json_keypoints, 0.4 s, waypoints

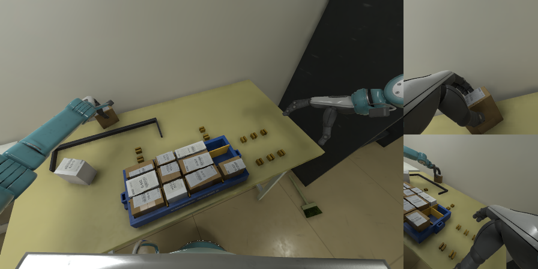R 469 -311 217, -19 32 -93, 86 51 0, 96, tips 16 -21 118, 21 115 119, 4 116 120. L 667 468 81, 38 -2 -93, -67 -69 -26, 47, tips 16 -14 125, 21 -77 125, 4 -77 125. Base. Head 1 52. Camera 126 1 610, 62 1 -79, 2 -100 0
{"right": {"points": [491.0, -349.8, 328.4, 418.6, -340.5, 216.9, 518.7, -281.8, 217.2], "thumb": [15.6, -21.3, 117.8], "index": [20.8, 114.9, 118.9], "middle": [4.1, 115.6, 119.7]}, "left": {"points": [621.6, 470.3, 192.1, 644.0, 445.0, 72.1, 689.3, 491.8, 89.7], "thumb": [15.5, -14.5, 124.6], "index": [21.0, -77.2, 125.3], "middle": [4.3, -76.7, 125.5]}, "base": [0.0, 0.0, 0.000], "head": [0.017, 0.906]}

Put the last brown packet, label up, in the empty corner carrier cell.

{"right": {"points": [491.0, -349.8, 328.5, 418.6, -340.5, 217.0, 518.7, -281.8, 217.3], "thumb": [15.0, -21.9, 118.2], "index": [20.8, 115.0, 118.8], "middle": [4.0, 116.1, 119.6]}, "left": {"points": [622.3, 470.5, 189.9, 649.2, 449.8, 71.7, 685.7, 487.6, 85.9], "thumb": [15.6, -20.7, 124.6], "index": [21.0, -69.3, 125.3], "middle": [4.4, -68.8, 125.5]}, "base": [0.1, -0.2, 0.000], "head": [0.015, 0.907]}
